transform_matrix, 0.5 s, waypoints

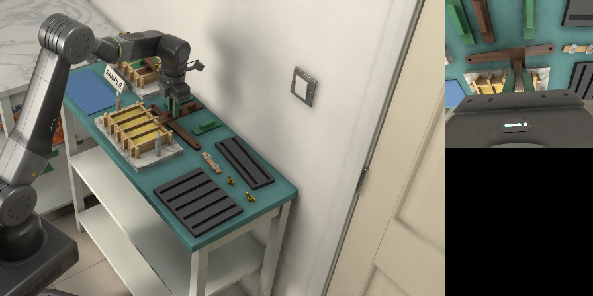R 643 -70 100, 0 0 -100, -28 -96 0, 15. Base. Camera -471 -981 1234, 63 40 -66, 59 -80 7
matrix: 0.960 -0.279 0.004 0.643 -0.279 -0.960 -0.004 -0.070 0.005 0.003 -1.000 0.100; gripper: 0.015
base: 0.000 0.000 0.000

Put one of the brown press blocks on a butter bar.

matrix: 0.958 -0.288 -0.001 0.549 -0.288 -0.958 -0.002 -0.060 0.000 0.002 -1.000 0.100; gripper: 0.008
